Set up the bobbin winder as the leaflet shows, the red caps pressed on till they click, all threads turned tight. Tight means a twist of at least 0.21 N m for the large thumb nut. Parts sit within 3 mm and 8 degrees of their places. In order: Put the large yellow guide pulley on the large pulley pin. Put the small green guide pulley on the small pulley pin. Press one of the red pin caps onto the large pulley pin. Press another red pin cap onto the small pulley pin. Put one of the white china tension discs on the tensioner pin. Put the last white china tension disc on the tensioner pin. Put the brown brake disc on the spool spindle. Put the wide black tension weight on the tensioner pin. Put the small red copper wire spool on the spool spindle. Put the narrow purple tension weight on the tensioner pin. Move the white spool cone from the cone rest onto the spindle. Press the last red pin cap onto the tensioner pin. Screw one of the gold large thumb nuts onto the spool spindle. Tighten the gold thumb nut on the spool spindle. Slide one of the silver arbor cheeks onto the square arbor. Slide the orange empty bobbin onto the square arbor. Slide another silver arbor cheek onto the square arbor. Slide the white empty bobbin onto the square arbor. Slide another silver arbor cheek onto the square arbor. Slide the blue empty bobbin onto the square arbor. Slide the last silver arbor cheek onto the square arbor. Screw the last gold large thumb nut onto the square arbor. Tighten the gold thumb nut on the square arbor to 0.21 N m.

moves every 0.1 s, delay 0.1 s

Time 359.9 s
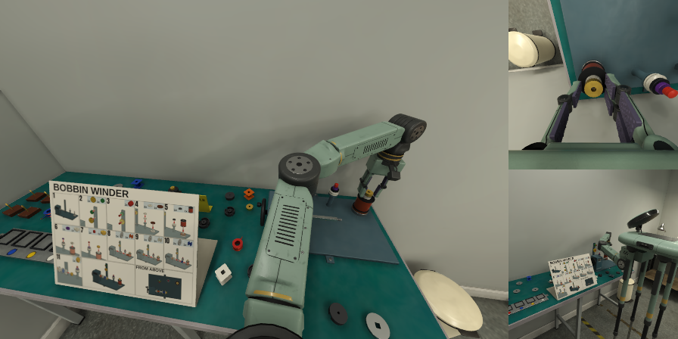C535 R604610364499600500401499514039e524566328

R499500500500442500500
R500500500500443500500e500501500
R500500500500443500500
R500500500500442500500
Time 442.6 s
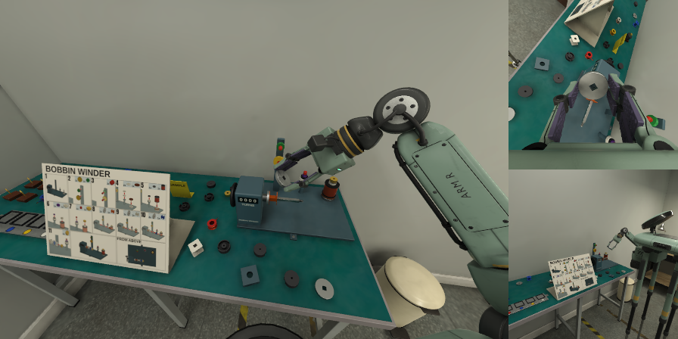C535 R519570334433571522474450583048e589579254

R521520517509480515500e500514499
R524522517509482516500e500509500
R525526518508484517500e498514507
R528530518507487518500e498512510
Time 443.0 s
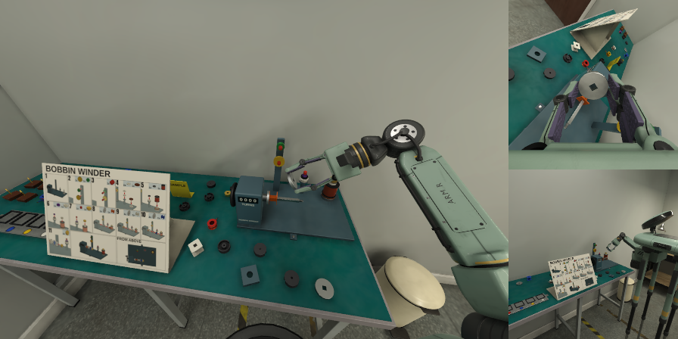C535 R530579342413549508467432565048e589588256

R530532518507490519500e498508511
R532538517506494519500e498510510
R533538516506498518500e498508511
R531539513505501516500e497510507
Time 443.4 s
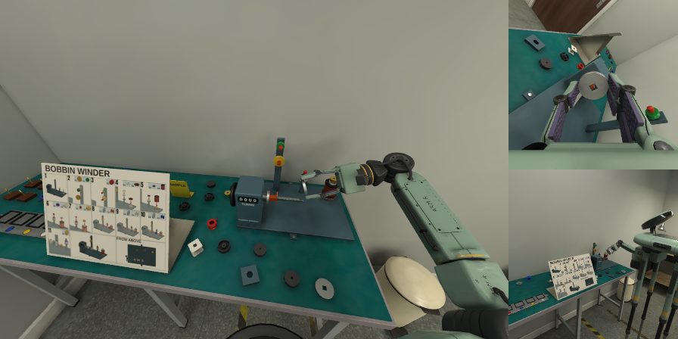C535 R543594349403522501482419556048e587593260

R529537510505504513500e498509505
R525534508504506511500e499508504
R521529505503506508500e499508501
R517523504502506506500e499507500
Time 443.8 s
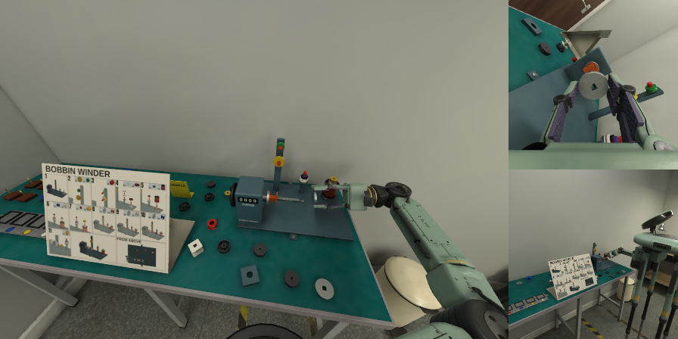C535 R554609353401505509500414552048e587597262

R512517502502505505500e500506501
R507511501e500502501
hold
hold
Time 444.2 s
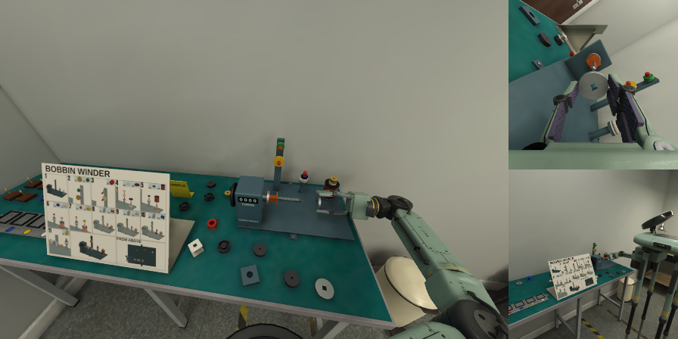C535 R557614353401501513506414550048e586598262

R500499500
hold
hold
R494498498
R486496496500500501500
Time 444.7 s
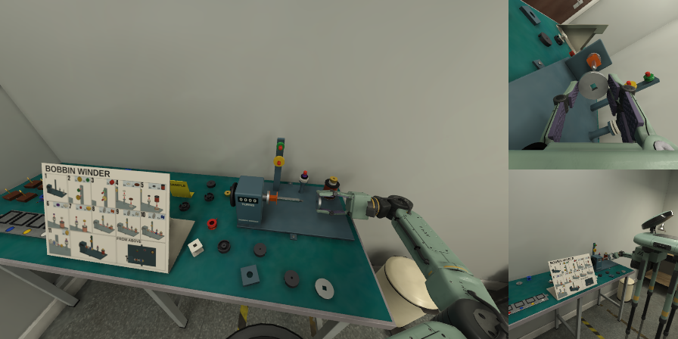C535 R557613353401501513506414550048e586598262

R479495495e500511484
R476495496500501501500e500513484
R480497498
R486499500
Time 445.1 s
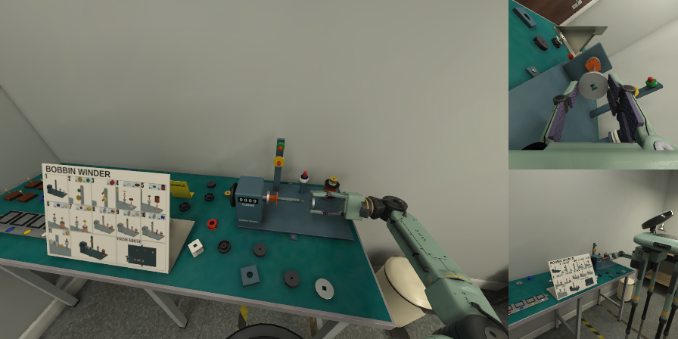C535 R550612352401500514507414550048e587601257

R491500502
R492500502
R492500501
R492500501
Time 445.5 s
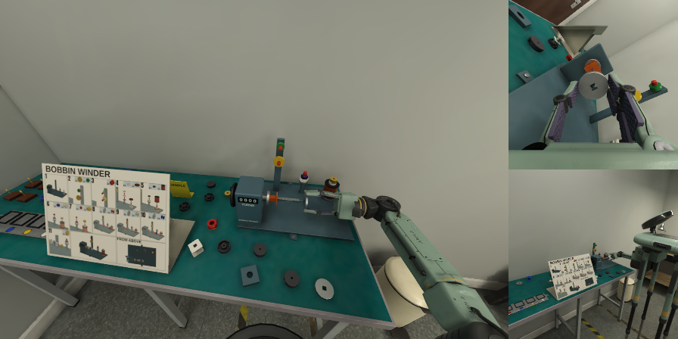C535 R545612352401500514507414550048e587602256

R492500501
R492500501
R491500501
R490500501
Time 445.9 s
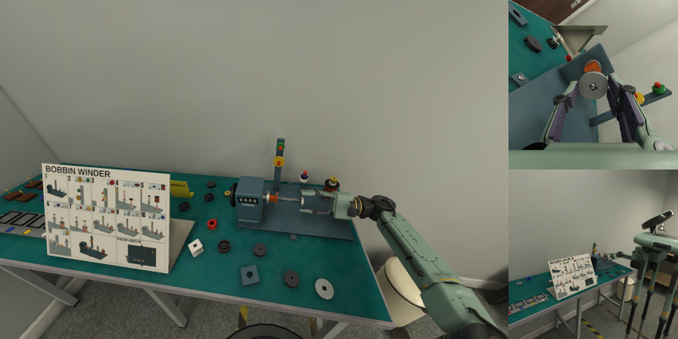C535 R541612353401500514507414550048e587603255

R485500502e501497501
R481500503e501496502
R478500503e500500501
R478500503
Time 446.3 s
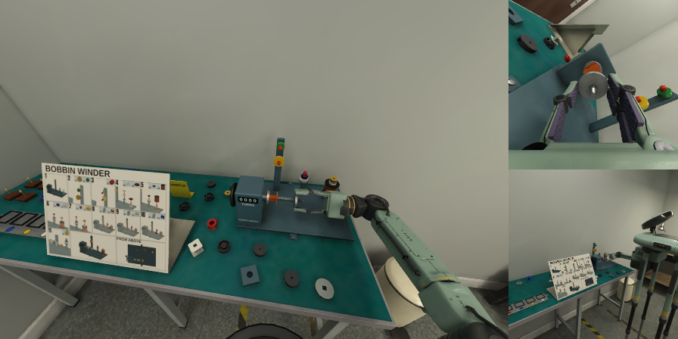C535 R535611354401500514507414550048e587602256

R478500503
R479499503
R480500503
R482500502
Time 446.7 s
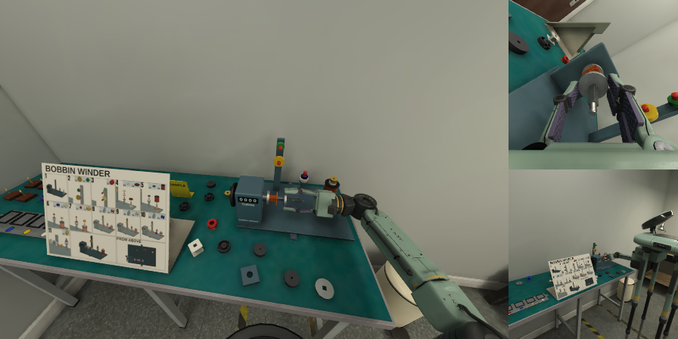C535 R527611355401500514507414550048e586604256

R489500501
hold
hold
R500500500500500500513
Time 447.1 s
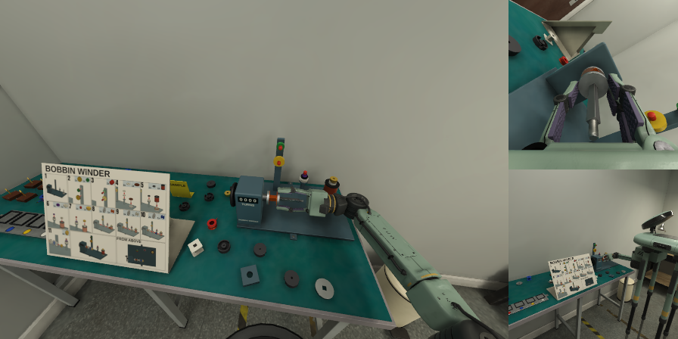C535 R522611355401500514507414550048e586605257

hold
hold
hold
hold
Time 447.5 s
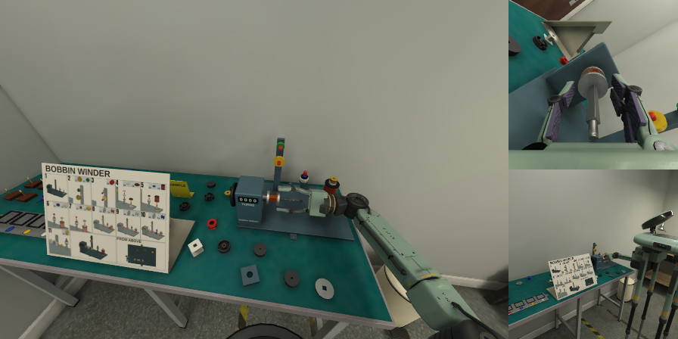C535 R522611355401500514507414550061e586604257

hold
R503500500
R512500499e501495499
R524500497
R535500495
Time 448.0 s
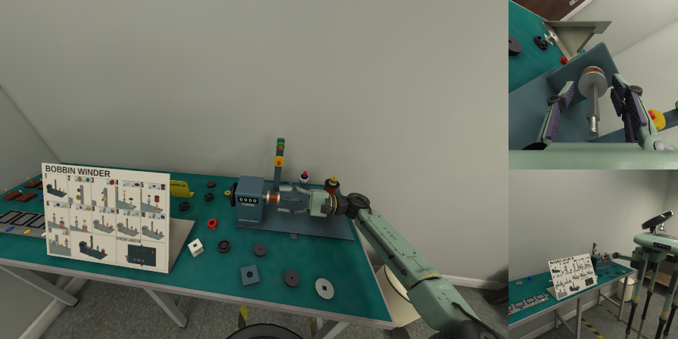C535 R525612355401500514507414550061e586604256

R542500494e501497496
R546500494e501495499
R540498492501498498487e501492501
R524493486503495494500e503486500
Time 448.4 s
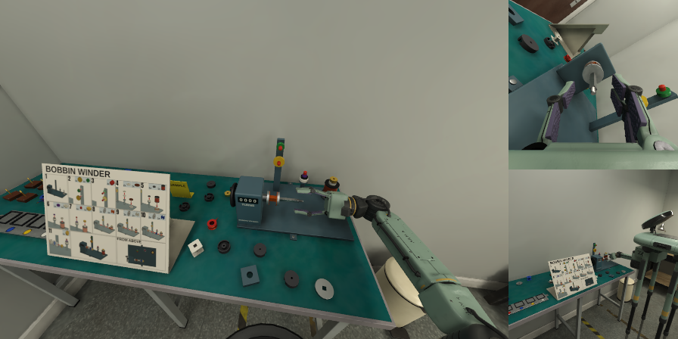C535 R540612353401500514507414550061e587603255

R503487481506492490500e504482497
R482483478508490487500e503489492
R470483478509489485500e502489491
R465484479509489485500e503482494
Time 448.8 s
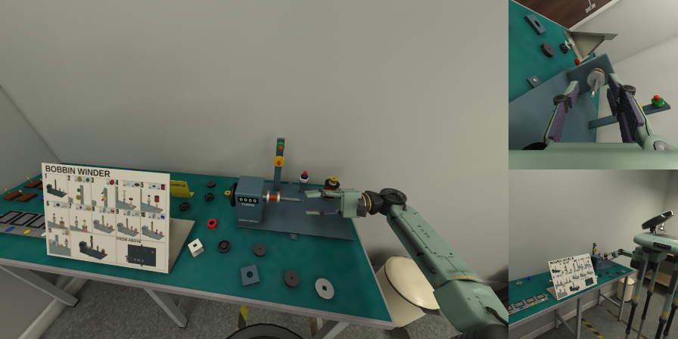C535 R541606345401514504489410542048e588596253

R464486481509489485500e502481499
R463489482509489486500e501490501
R464491484509489486500e500492506
R464495486508489486500e500487509
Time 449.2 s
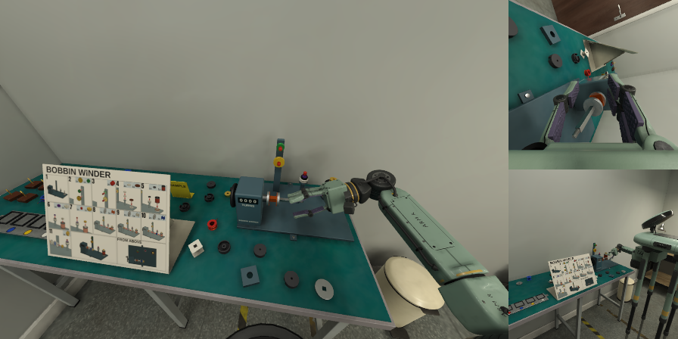C535 R526601337407535492464410526048e589591253

R462496488508489486500e500477512
R462500490508489486500
R461500491509489486500
R461500491509489486500
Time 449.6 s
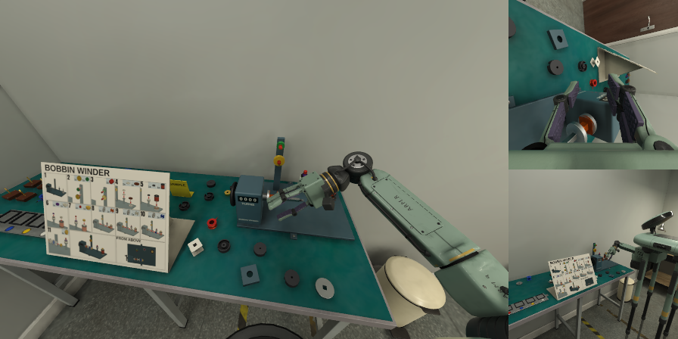C535 R513599333416553484446417511048e589583257

R461501491509490486500e494473521
R461502491509490486500e492468522
R462501491509490486500e489468525
R462501491509489486500e485467528
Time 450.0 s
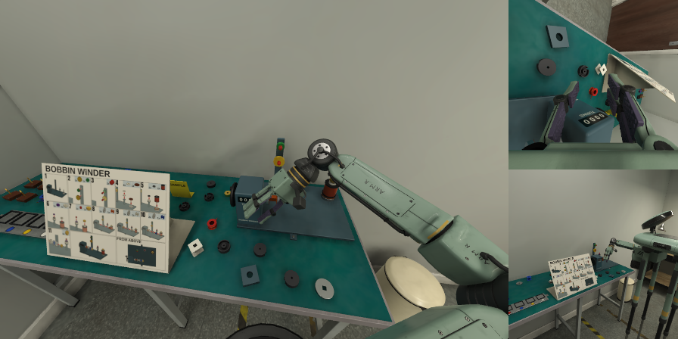C535 R494601328434573480428432489048e585569268

R462502492509489486500
R462504492509489486500
R463506494509490486500e476479538
R465508496509490486500e473487542
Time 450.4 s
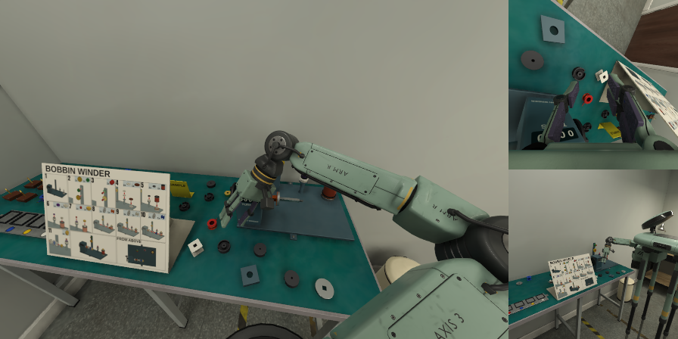C535 R479602325454587482419451469048e576557282

R465512497509489486500e468492546
R466515498509490486500e464491544
R467517499509490486500e459496546
R467520500509489486500e454497545
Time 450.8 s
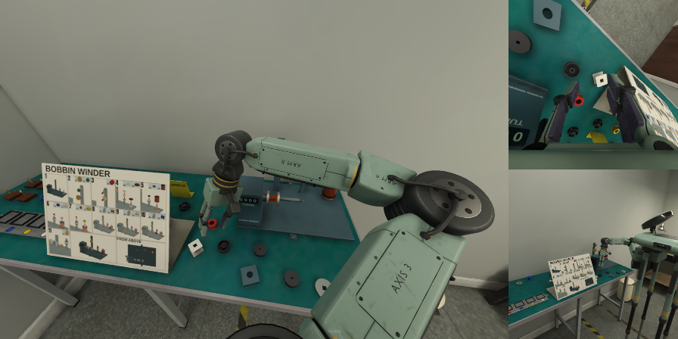C535 R466606324473595487417470454048e566554297

R469523501508490487500e453502542
R471526502508491487500e452503537
R476527501507492489500
R486524501504496494500
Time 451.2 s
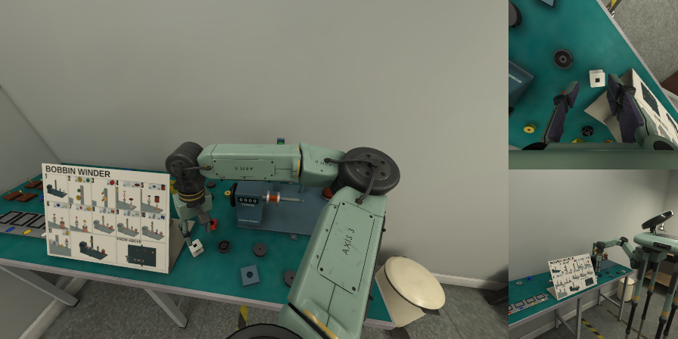C535 R452617324496600497421495438048e542554317

R495518500502498498500
R500509500
R500503500
hold
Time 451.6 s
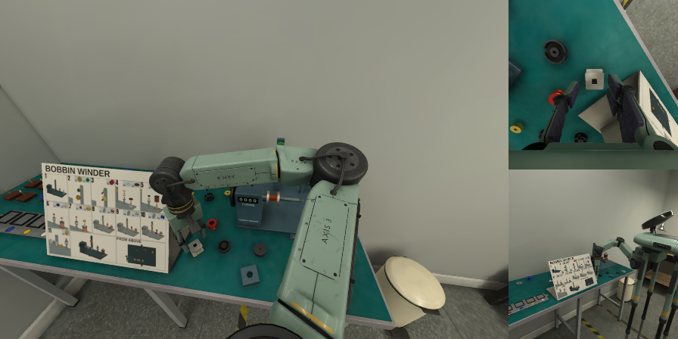C535 R449623325500600500423500436048e539555319

hold
R499508499
R498516498
R498518499500499500500
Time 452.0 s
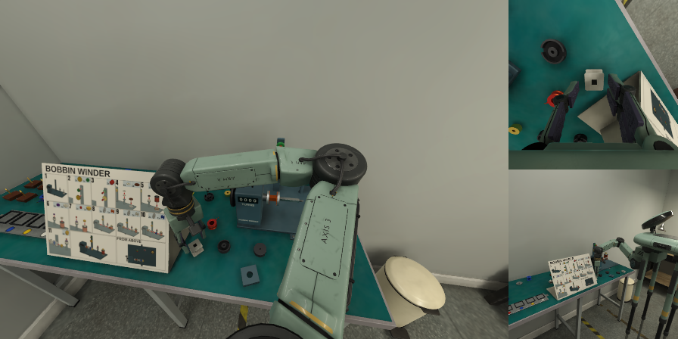C535 R449626324500600500423500436048e539556320

R499515500
R500508500
hold
hold
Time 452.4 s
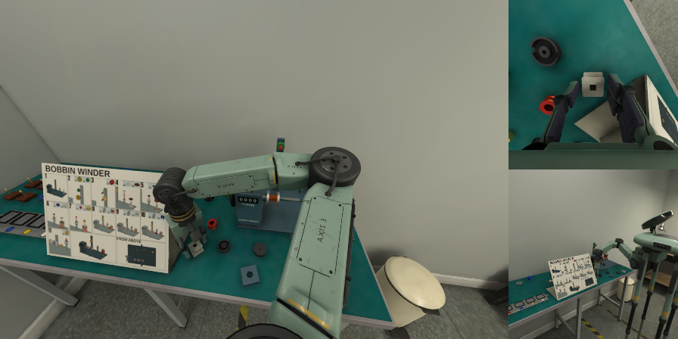C535 R448630324500600500424500435048e538558321

R500500500500500500483
hold
hold
hold
hold
